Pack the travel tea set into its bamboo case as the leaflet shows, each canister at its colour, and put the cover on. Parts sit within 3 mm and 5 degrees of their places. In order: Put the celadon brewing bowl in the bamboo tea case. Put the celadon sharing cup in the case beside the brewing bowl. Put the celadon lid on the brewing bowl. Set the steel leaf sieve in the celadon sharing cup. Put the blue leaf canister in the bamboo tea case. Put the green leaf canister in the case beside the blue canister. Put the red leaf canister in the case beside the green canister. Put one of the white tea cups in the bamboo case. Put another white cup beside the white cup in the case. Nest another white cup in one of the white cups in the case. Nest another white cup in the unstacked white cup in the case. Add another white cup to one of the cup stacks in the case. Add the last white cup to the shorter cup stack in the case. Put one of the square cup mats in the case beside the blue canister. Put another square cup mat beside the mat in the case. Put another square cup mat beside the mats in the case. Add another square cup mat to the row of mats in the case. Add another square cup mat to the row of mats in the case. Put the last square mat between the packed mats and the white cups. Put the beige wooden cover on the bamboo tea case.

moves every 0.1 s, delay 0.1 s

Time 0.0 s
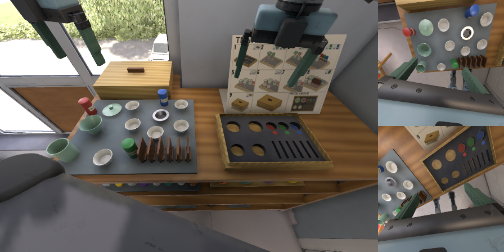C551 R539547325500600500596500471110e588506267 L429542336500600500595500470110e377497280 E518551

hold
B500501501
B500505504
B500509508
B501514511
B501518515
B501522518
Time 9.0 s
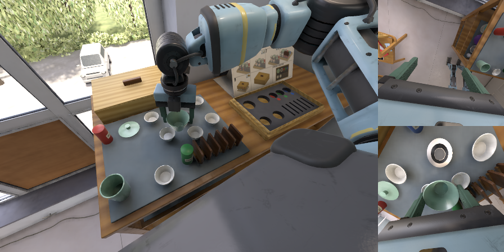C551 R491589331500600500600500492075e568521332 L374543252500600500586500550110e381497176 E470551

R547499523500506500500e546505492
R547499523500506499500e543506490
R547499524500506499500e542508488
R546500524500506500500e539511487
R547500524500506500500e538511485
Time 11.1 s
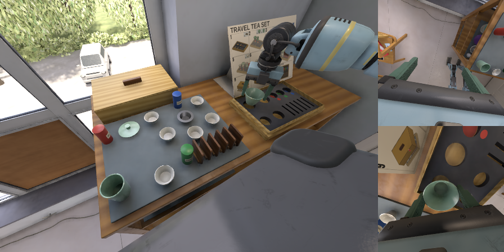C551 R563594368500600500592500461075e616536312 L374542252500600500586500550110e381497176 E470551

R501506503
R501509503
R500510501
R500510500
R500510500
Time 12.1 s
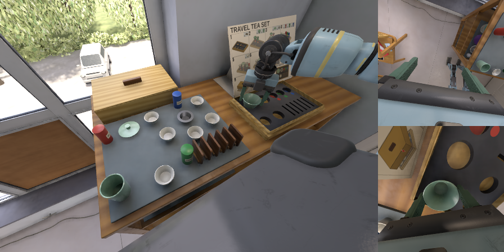C551 R563602369500600500592500461075e615537313 L374542252500600500586500550110e381497176 E470551

hold
R500500500500500500512
hold
hold
hold
R500493500
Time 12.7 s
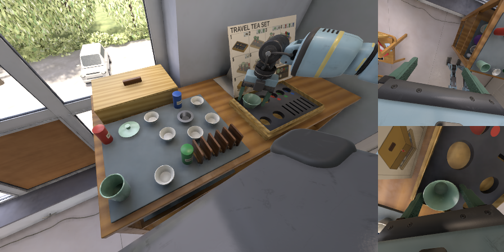C551 R563602369500600500592500461087e615537313 L374542252500600500586500550110e381497176 E470551

R500481500
R493471495500500500491
R483466487
R472470479500499500500
R464480473500498500500e493489505
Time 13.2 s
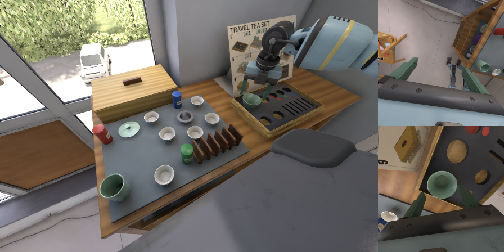C551 R558589366500600500592500462078e615535313 L374542252500600500586500550110e381497176 E470551

R459490469500498500500e489488508
R457496467500498500500e486487510
R457500466
R458500468500498501500
R457502467
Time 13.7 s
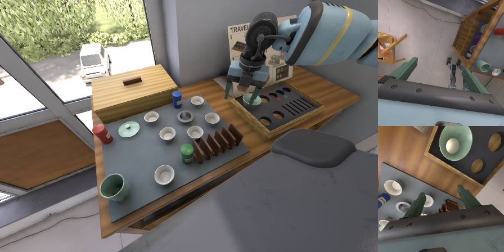C551 R536585348501600501594500465078e606528319 L374542252500600500586500550110e381497176 E470551

R457501467499498500500e471486516
R457501467499498500500e466483516
R457501468500498501500
R457501468500498501500
R458501467
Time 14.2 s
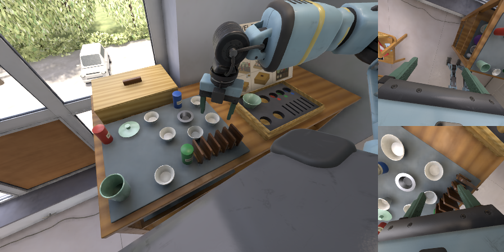C551 R513586330500600501595500468078e587521327 L374542252500600500586500550110e381497176 E470551

R458501467499498500500e455488511
R457501467e451487508
R457502468500498501500e450489505
R457502467500498501500e449491502
R457501467500498501500
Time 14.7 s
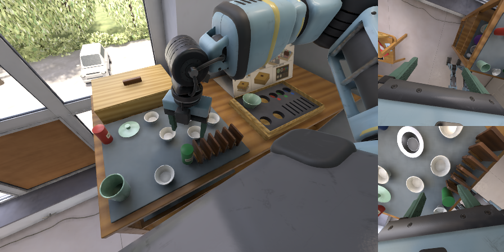C551 R490587311500600500596500471078e560515331 L374542252500600500586500550110e381497176 E470551

R457501468500498501500
R458501468500498500500
R458501467500498500500e448496488
R457501467500498501500e449497484
R457501468500498501500e451501482
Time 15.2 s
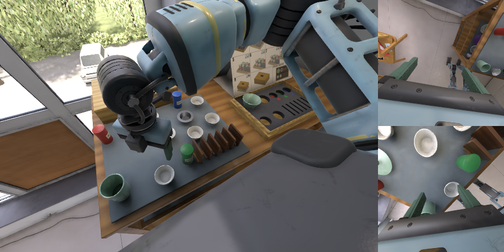C551 R467587293501600500597499475078e531513325 L374542252500600500586500550110e381497176 E470551

R459501469e455503481
R464501472499498500500e462502481
R472501478e471503484
R481500485500499501500
R489500492
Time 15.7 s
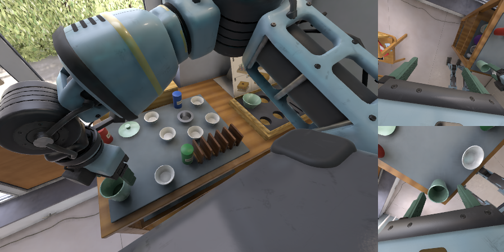C551 R448588278501600500597499477078e512515316 L374543252500600500586500550110e381497176 E470551

R495500497
hold
R500500500
hold
hold
R501508500
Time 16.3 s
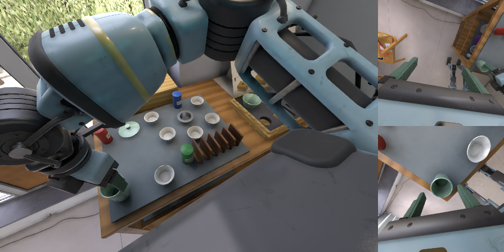C551 R446588277500600500597500478078e511515315 L374543252500600500586500550110e381497176 E470551

R502515500
R501517500
R500516500
R500515500
R501513500
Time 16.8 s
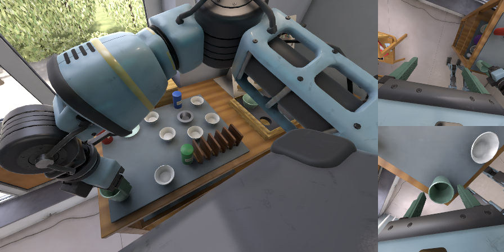C551 R447596277500600500597500478078e510519316 L374543252500600500586500550110e381497176 E470551

R500508500
hold
R500500500
R500500500500500500460
R500500500500500500460
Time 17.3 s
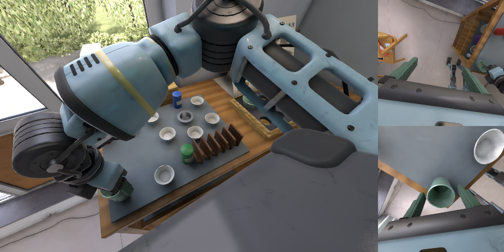C551 R447598277500600500597500478073e509520316 L374543252500600500586500550110e381497176 E470551

R500500500500500500460
R500500499500500500460
R500498500500500500490
R500487500500500500490
R502474502500500500490
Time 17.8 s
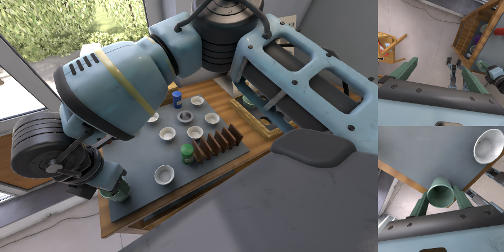C551 R447596277500600500597500478058e510519316 L374543252500600500586500550110e381497176 E470551

R510464508
R521461515500501500500
R532468523e539480514
R539479529500501500500e546486517
R543488532500502500500e550494518
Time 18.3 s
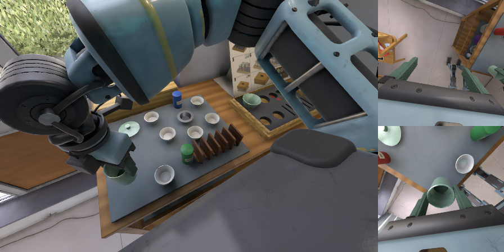C551 R459579286499600500597501476058e527510322 L374543252500600500586500550110e381497176 E470551

R544494533500502499500e552499517
R545498533500502499500e553502514
R545498533e553503510
R545499532500502499500e554505507
R545499532e554508504
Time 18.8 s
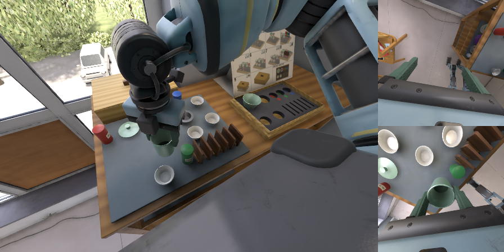C551 R483577304499600500596501473058e556511329 L374542252500600500586500550110e381497176 E470551

R545499533500502499500e554509500
R545500533
R544499533500502500500
R544499533
R545499533500502499500e546513487
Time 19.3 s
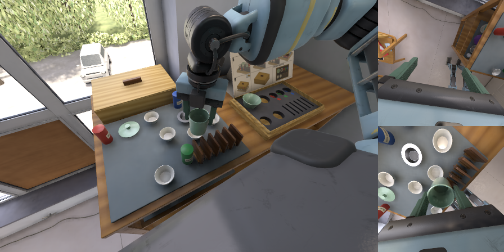C551 R507577323499600499595501470058e585519327 L374542252500600500586500550110e381497176 E470551

R545500533501502499500e542513485
R544499533501502499500e538513484
R544499533
R544499533500502499500
R545499533
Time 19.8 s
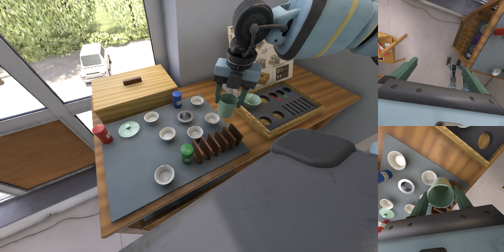C551 R532577341500600500594500467058e606527319 L374542252500600500586500550110e381497176 E470551

R545499533500502500500
R545499533500502500500
R544499533501502499500
R544499533e512505489
R544500533500502499500
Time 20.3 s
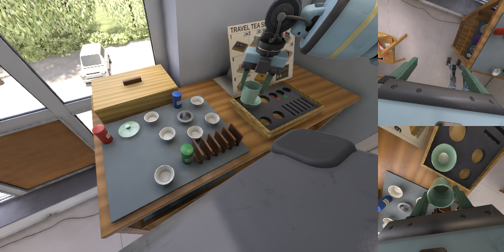C551 R556576359500600500593500464058e616533311 L374542252500600500586500550110e381497176 E470551

R544502533
R543508533500502500500
R541513532
R535520527501501499500
R527526521501501499500
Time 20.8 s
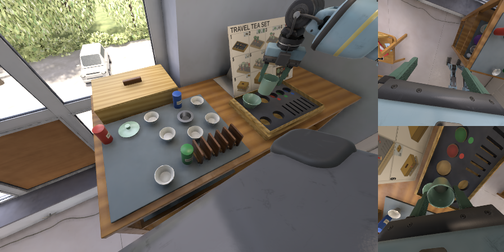C551 R578582376500600499592500462058e618536310 L374542252500600500586500550110e381497176 E470551

R515524512
R506518505
R501510502
hold
hold
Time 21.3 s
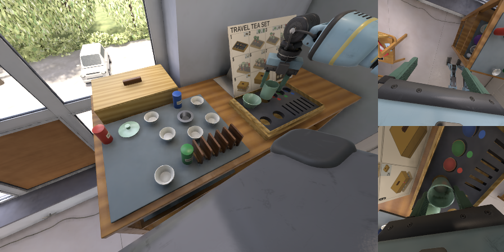C551 R582590379500600500592500461058e618538310 L374542252500600500586500550110e381497176 E470551

hold
R500500500
hold
R500500500
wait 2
R500502500
R500505500
R500508500
R500509500
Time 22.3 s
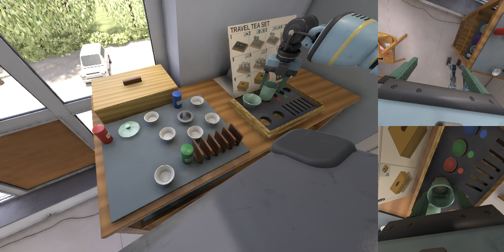C551 R582592379500600500592500461058e618538310 L374542252500600500586500550110e381497176 E470551

R500510500
R500510500
R500510500
R500509500
R500505500
